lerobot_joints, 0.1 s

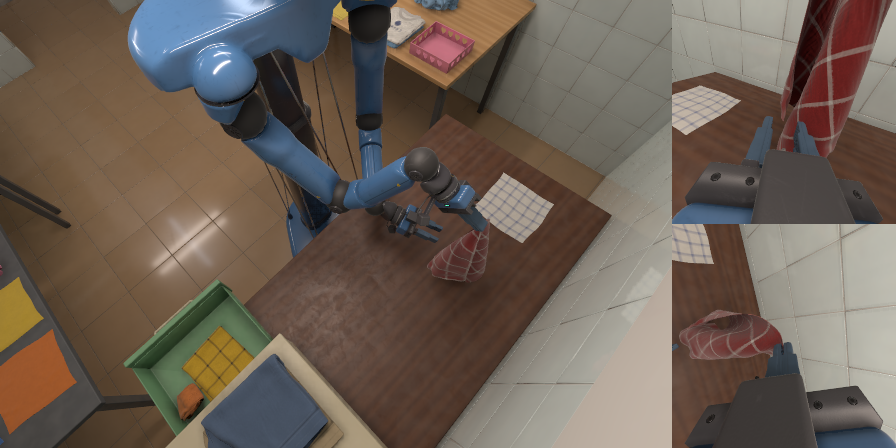R joints -27 31 115 -9 -96 -74, 626 27 444, 75 21 -63, 64 0 77, 2. L joints -43 -4 88 -81 -62 91, 527 66 159, 93 33 -18, 33 -94 0, 32. Torso joints 747. Base. Camera 680 -425 1232, -35 24 -90, 70 71 -8
{"right_j1.pos": -27.3, "right_j2.pos": 31.5, "right_j3.pos": 115.0, "right_j4.pos": -9.1, "right_j5.pos": -96.0, "right_j6.pos": -73.8, "right_grip.pos": 2, "left_j1.pos": -42.9, "left_j2.pos": -3.6, "left_j3.pos": 88.1, "left_j4.pos": -81.4, "left_j5.pos": -61.8, "left_j6.pos": 90.7, "left_grip.pos": 34, "t1.pos": 746.5, "forward.pos": 0.0, "left.pos": 0.0, "turn_left.pos": 0.0}

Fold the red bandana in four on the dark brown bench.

{"right_j1.pos": -27.4, "right_j2.pos": 31.4, "right_j3.pos": 115.0, "right_j4.pos": -9.1, "right_j5.pos": -95.9, "right_j6.pos": -73.7, "right_grip.pos": 0, "left_j1.pos": -40.1, "left_j2.pos": -1.6, "left_j3.pos": 85.2, "left_j4.pos": -82.0, "left_j5.pos": -59.1, "left_j6.pos": 91.2, "left_grip.pos": 34, "t1.pos": 746.5, "forward.pos": 0.0, "left.pos": 0.0, "turn_left.pos": 0.0}
